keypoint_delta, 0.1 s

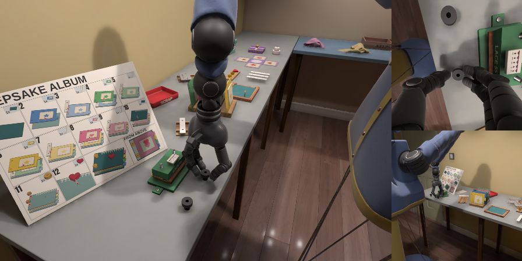R 36 473 534, 0 100 0, -80 0 60, 25, tips 0 -25 176, 15 22 177, -15 24 178. Base. Camera 509, 1 54 84, 100 -1 0

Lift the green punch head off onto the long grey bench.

R500500500507500495494500505t500496500i500505501m500504500 B500500500
